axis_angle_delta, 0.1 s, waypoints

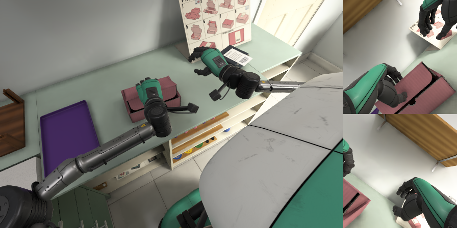R 536 -186 1055, 74 8 -67, 67 7 74, 30, tips 15 24 124, 22 70 126, 4 69 125, -12 70 122, -27 72 109. L 527 5 1009, 54 -8 -84, -81 25 -54, 33, tips 15 -24 124, 21 -72 125, 4 -71 125, -13 -67 122, -27 -69 109. Base. Camera 144 133 1464, 49 -26 -83, -50 -86 -3

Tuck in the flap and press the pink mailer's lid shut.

right position: 0.0 0.0 0.0; rotation: -0.48 0.75 -0.45 0.5; gripper: 2.9; thumb: 0.0 -0.1 0.0; middle: 0.0 0.1 0.1; ring: 0.0 0.0 0.0; little: -0.1 0.0 0.1
left position: -0.2 0.1 -0.8; rotation: 0.09 0.99 0.11 2.9; gripper: 1.8; thumb: 0.1 -0.4 -0.1; index: 0.0 0.3 -0.1; middle: 0.0 0.1 0.0; ring: 0.0 0.0 0.0; little: 0.0 -0.1 0.0
base: 0.0 0.0 0.0
